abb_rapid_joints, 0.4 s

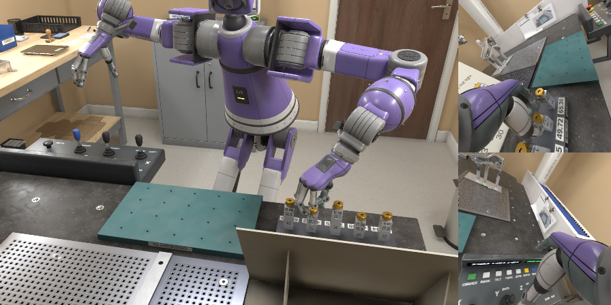R joints 121 97 -66 143 80 -91 61, 350 -332 272, 0 0 -100, 95 -30 0, 96, tips 15 -12 123, 21 106 124, 4 106 125, -13 107 122. L joints 137 95 -123 106 104 -48 -33, 424 403 95, 0 0 -100, -81 58 0, 30, tips 15 -24 124, 24 -69 125, 6 -69 125, -10 -40 66. Torso joints 441. Camera 1225 640 695, -76 -44 -48, -50 87 -1
T_ROB_R: MoveAbsJ [120.6,96.5,-65.8,142.8,80.3,-91.4,61.4], vmax, fine, tool0;
T_ROB_R: g_MoveTo 96.0;
T_ROB_R: Set_thumb [15.0,-12.0,123.1];
T_ROB_R: Set_index [21.1,105.7,124.2];
T_ROB_R: Set_middle [4.0,106.3,125.3];
T_ROB_R: Set_ring [-12.5,106.7,121.6];
T_ROB_L: MoveAbsJ [137.3,95.3,-122.5,106.1,104.4,-48.0,-32.6], vmax, fine, tool0;
T_ROB_L: g_MoveTo 30.0;
T_ROB_L: Set_thumb [14.8,-24.4,124.1];
T_ROB_L: Set_index [23.8,-69.4,125.4];
T_ROB_L: Set_middle [6.1,-69.3,125.0];
T_ROB_L: Set_ring [-10.2,-40.2,66.2];
Set_torso [440.8];

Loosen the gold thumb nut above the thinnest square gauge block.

T_ROB_L: MoveAbsJ [136.9,95.1,-122.9,106.0,104.5,-47.2,-32.9], vmax, fine, tool0;
T_ROB_L: g_MoveTo 30.2;
T_ROB_L: Set_thumb [14.9,-24.2,124.1];
T_ROB_L: Set_index [23.8,-69.6,125.5];
T_ROB_L: Set_middle [6.1,-69.5,125.0];
T_ROB_L: Set_ring [-10.1,-40.3,66.4];
